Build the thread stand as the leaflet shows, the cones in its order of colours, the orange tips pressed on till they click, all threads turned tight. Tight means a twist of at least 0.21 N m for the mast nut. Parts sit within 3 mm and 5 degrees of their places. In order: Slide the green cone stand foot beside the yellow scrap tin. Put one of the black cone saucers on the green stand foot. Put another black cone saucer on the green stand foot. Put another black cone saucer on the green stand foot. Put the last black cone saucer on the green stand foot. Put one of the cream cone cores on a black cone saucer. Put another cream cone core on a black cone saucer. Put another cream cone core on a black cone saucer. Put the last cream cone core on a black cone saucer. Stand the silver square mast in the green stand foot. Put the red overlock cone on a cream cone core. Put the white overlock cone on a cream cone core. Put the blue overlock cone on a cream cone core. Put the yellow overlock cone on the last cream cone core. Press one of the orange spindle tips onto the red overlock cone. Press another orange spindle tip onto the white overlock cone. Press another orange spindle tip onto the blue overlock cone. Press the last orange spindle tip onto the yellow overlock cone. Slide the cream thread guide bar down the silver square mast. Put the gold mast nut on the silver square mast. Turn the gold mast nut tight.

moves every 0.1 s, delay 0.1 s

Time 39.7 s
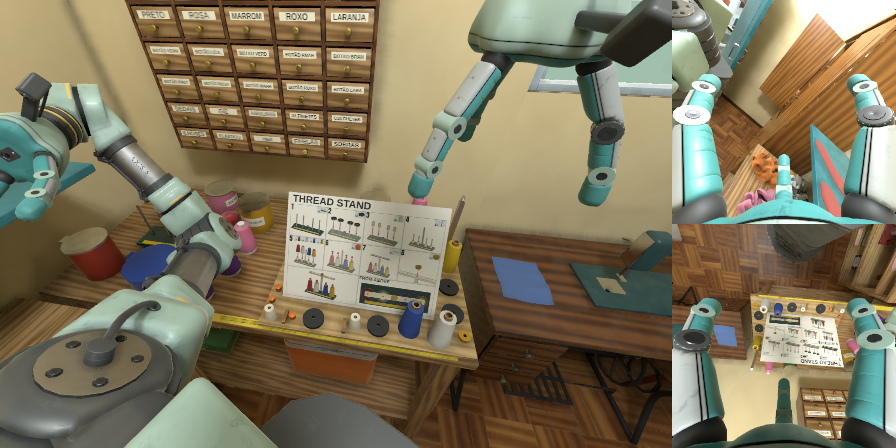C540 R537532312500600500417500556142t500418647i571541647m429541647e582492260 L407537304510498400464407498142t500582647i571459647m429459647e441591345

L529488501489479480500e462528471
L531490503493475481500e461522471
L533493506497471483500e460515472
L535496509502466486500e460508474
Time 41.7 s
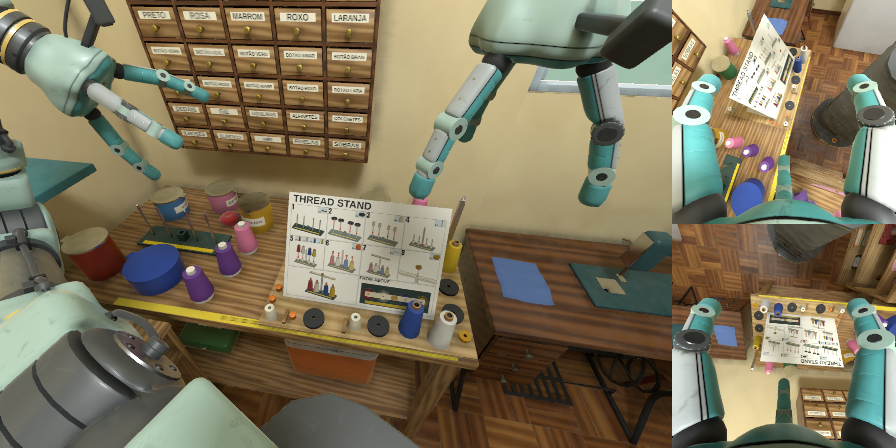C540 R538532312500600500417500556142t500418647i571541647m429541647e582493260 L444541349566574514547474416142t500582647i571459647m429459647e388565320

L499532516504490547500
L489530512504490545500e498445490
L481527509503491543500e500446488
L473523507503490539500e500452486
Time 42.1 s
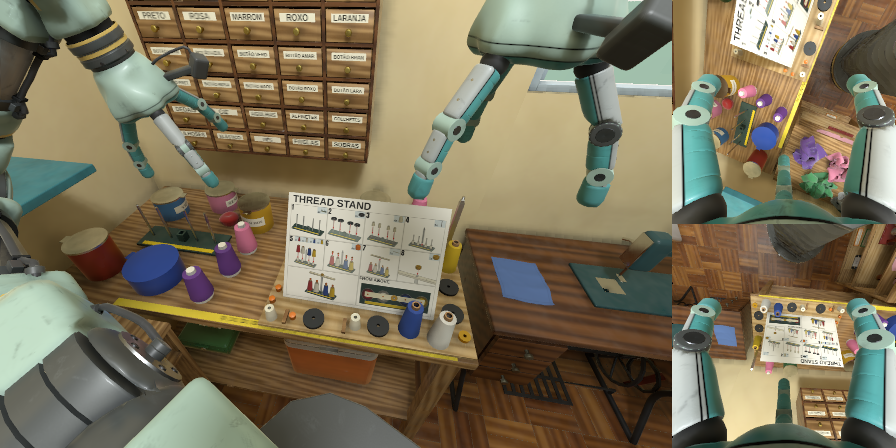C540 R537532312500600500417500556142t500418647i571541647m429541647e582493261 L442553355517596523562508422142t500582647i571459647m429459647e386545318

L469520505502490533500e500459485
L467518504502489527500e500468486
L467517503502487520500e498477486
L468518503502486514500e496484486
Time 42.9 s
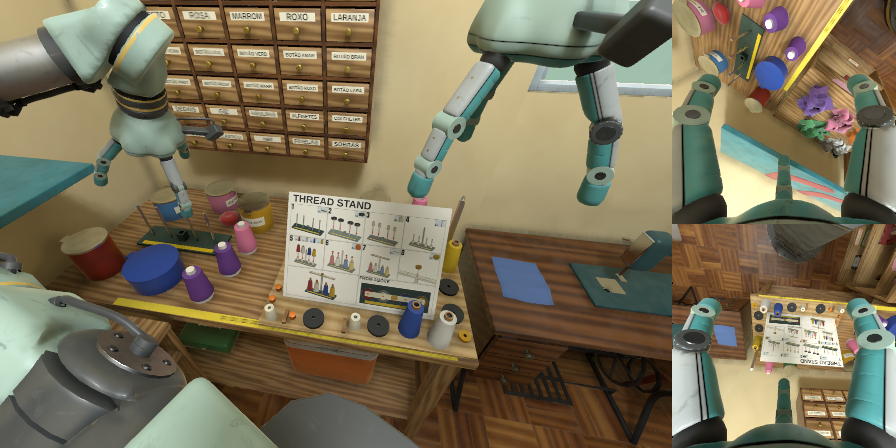C540 R537532312500600500417500556142t500418647i571541647m429541647e582492261 L421566359466592521571540443142t500582647i571459647m429459647e384526308

L479524501502482495500e492508490
L480525501502482494500e492510491
L482526500502483494500e492511492
L483527499502483494500e492511492
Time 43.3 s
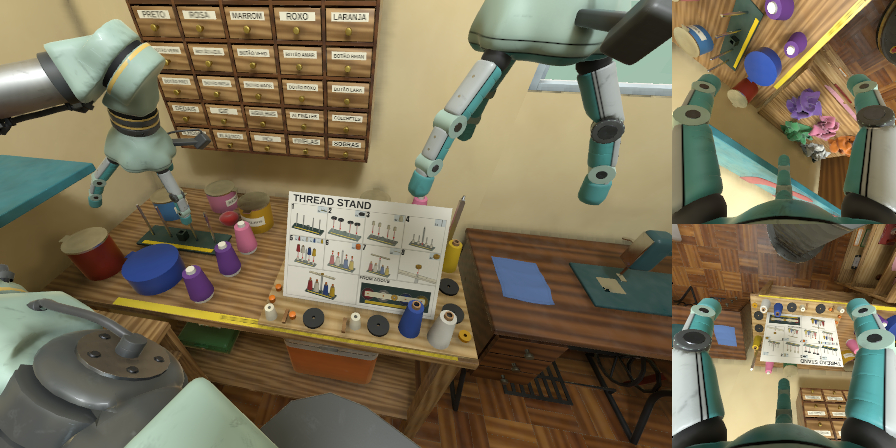C540 R537532312500600500417500556142t500418647i571541647m429541647e582492261 L414574360467593516584536459142t500582647i571459647m429459647e381528304

L485527498502483494500e492512492
L486528497502483493500e493512492
L488528497502483493500e493512492
L489528496501484493500
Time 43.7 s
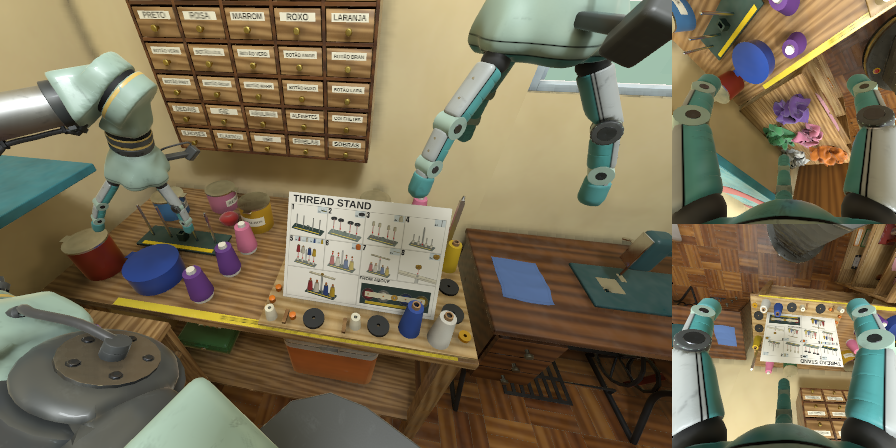C540 R537532312500600500417500556142t500418647i571541647m429541647e582492261 L409584360471595512592531477142t500582647i571459647m429459647e379532301

L490527496501484493500
L491527496501485493500
L492527495501485493500
L494527495501486494500
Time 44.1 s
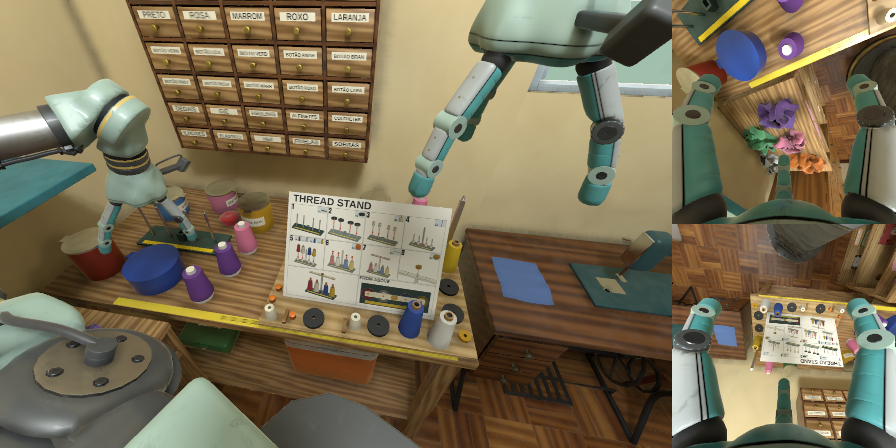C540 R537532312500600500417500556142t500418647i571541647m429541647e582492261 L406594359477597508597523494142t500582647i571459647m429459647e377535298

L495526494500486494500e496514497
L496525494500486494500e496515497
L497524494500487494500e496513496
L498523494500487494500e497511497
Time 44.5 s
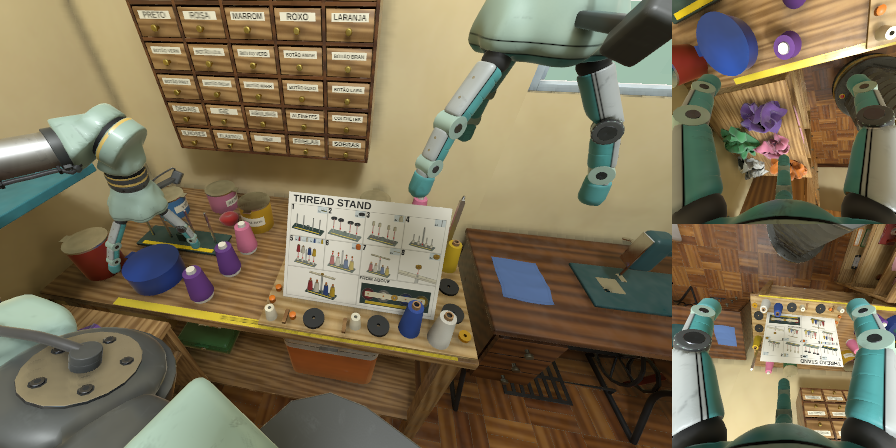C540 R537532312500600500417500556142t500418647i571541647m429541647e582492261 L404603357483598505598516510142t500582647i571459647m429459647e375539296

L498522494500488494500e497512497
L499520494500488494500e497512497
L500519494500489495500e497512497
L500518494500490495500
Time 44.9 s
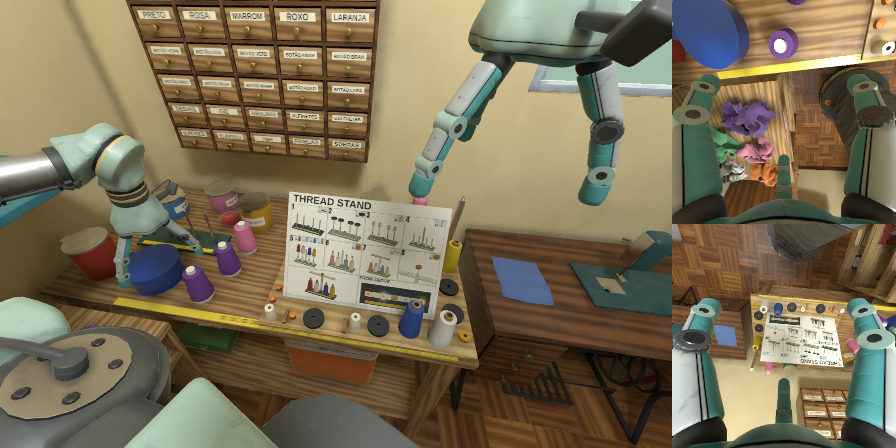C540 R537532312500600500417500556142t500418647i571541647m429541647e582493261 L404611356489599503597510524142t500582647i571459647m429459647e374543294

L500517494500491496500
L501516494500491496500
L501515495499492496500
L501513495499493496500e499509500
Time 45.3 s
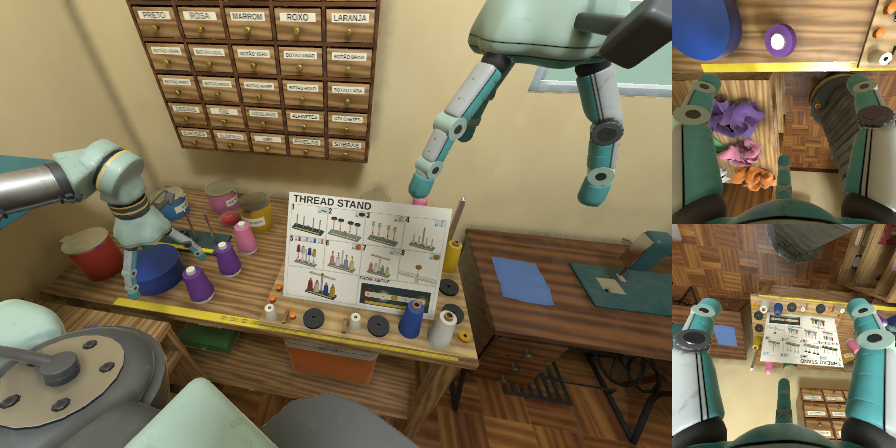C540 R537532312500600500417500556142t500418647i571541647m429541647e582493261 L404618354494600501594505535142t500582647i571459647m429459647e373546293

L501512495499493496500
L502510496500494497500
L502508496500495498500
L502507496500496498500
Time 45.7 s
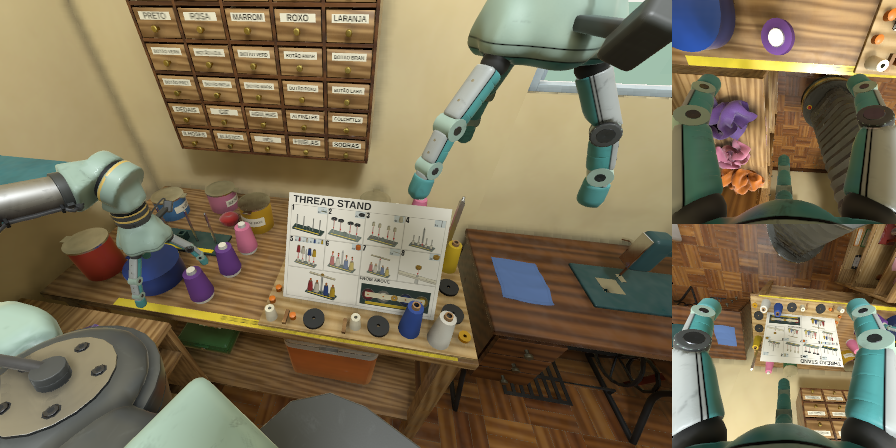C540 R537532312500600500417500556142t500418647i571541647m429541647e583493261 L404622354498600500591502541142t500582647i571459647m429459647e373548292

L501505496500496498500
L501504497
L501502497500498499500
L501501498
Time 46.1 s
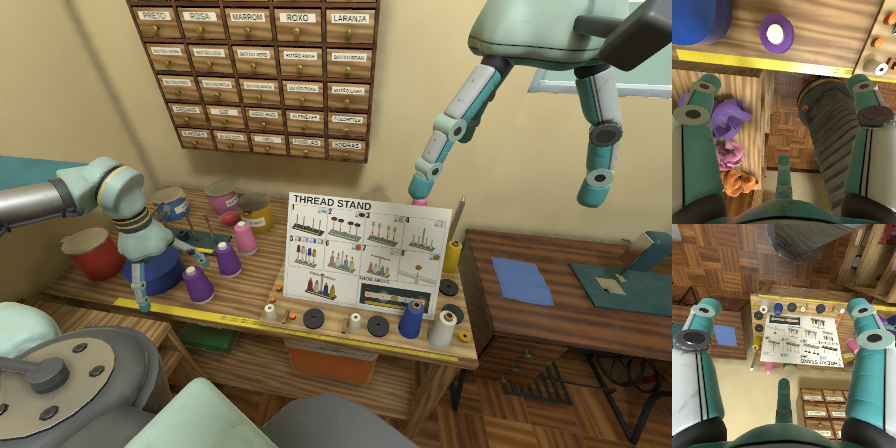C540 R537532312500600500417500556142t500418647i571541647m429541647e583493261 L405624353500600500590500545142t500582647i571459647m429459647e372549292

hold
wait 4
L500498498
L500497497
hold
